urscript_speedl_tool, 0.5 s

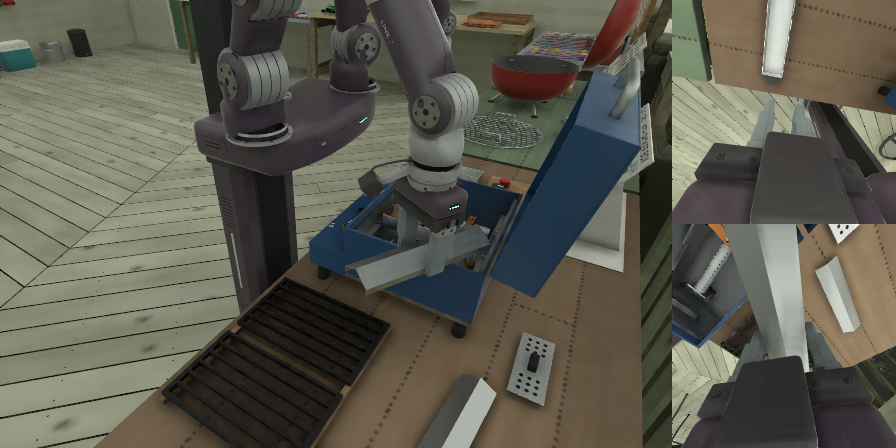R 127 373 470, 0 100 0, 46 0 -89, 58. L 278 375 1170, 0 100 0, -53 0 -85, 28. Base. Camera 594, 0 56 83, 100 0 0

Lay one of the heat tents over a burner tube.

speedl(in_tool([0.177, -0.160, -0.039, -0.01, -0.01, 0.89]), a=5) # right
rq_move(126) # right
speedl(in_tool([0.000, -0.001, 0.000, 0.00, 0.00, 0.00]), a=5) # left
rq_move(180) # left
set_base([0.000, 0.000, 0.000])
